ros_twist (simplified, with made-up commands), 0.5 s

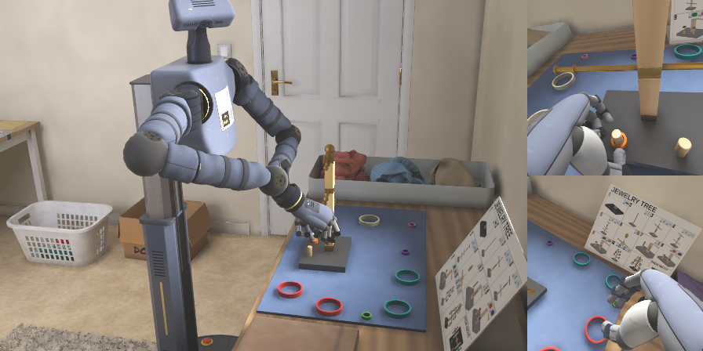R 449 -296 220, -3 29 -96, 100 10 0, 26, tips 15 26 124, 23 68 125, 6 67 125, -10 41 66, -22 39 59. L 379 43 48, 21 -35 -91, -86 -51 -1, 25, tips 17 -19 106, 17 -73 108, 6 -44 74, -10 -40 66, -21 -39 59. Base. Camera 655 -1616 892, -24 91 -35, 97 24 -4

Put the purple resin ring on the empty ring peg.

right_twist: {linear: {x: 0.000, y: 0.000, z: 0.000}, angular: {x: 0.00, y: 0.00, z: 0.00}}
right_gripper: {position: 0.027}
right_thumb: {thumb_x: 0.000, thumb_y: 0.000, thumb_z: 0.000}
right_index: {index_x: 0.000, index_y: 0.000, index_z: 0.000}
right_middle: {middle_x: 0.000, middle_y: 0.000, middle_z: 0.000}
right_ring: {ring_x: 0.000, ring_y: 0.000, ring_z: 0.000}
right_little: {little_x: 0.000, little_y: 0.000, little_z: 0.000}
left_twist: {linear: {x: -0.063, y: 0.176, z: 0.055}, angular: {x: -0.03, y: -0.01, z: -0.16}}
left_gripper: {position: 0.022}
left_thumb: {thumb_x: -0.001, thumb_y: -0.003, thumb_z: -0.001}
left_index: {index_x: 0.001, index_y: 0.003, index_z: 0.001}
left_middle: {middle_x: 0.000, middle_y: 0.001, middle_z: -0.003}
left_ring: {ring_x: 0.000, ring_y: 0.000, ring_z: 0.000}
left_little: {little_x: 0.000, little_y: -0.001, little_z: 0.000}
cmd_vel: {linear: {x: 0.000, y: 0.000}, angular: {z: 0.000}}
